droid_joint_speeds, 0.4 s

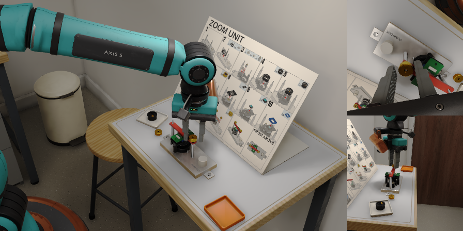R joints 38 -1 108 0 73 -76, 511 -354 90, -1 0 -100, -61 79 0, 29. Camera -96 -921 814, 54 57 -62, 72 -69 -1

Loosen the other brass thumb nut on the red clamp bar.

[0.00, 0.00, 0.00, 0.00, 0.00, 2.10, 0.73]
